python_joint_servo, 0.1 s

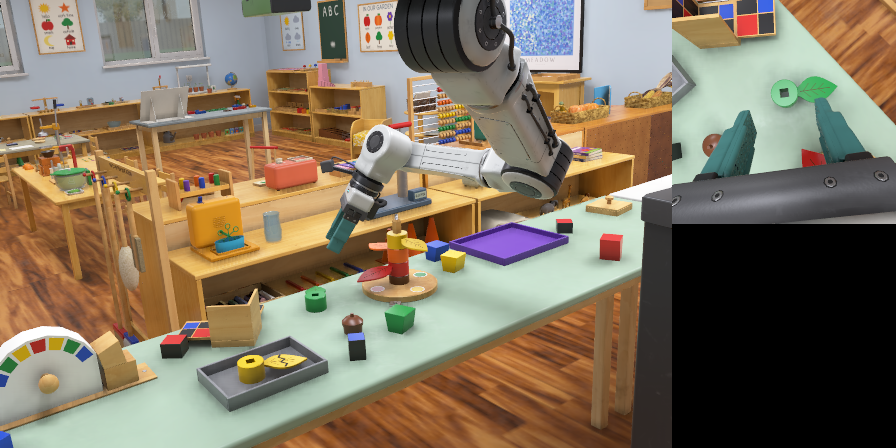R joints 73 50 -86 86 -103 71 -57, 818 -60 948, 23 48 -85, 91 -42 1, 60. Torso joints 565. Base. Camera -352 521 1368, 86 -43 -28, -47 -88 -7
arm.servo_j([1.270, 0.880, -1.506, 1.504, -1.800, 1.247, -1.003])
arm.gripper.move(0.060)
torso.move(0.565)
base.move(0.000, 0.000, 0.000)

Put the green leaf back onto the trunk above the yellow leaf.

arm.servo_j([1.334, 0.811, -1.530, 1.583, -1.889, 1.163, -0.837])
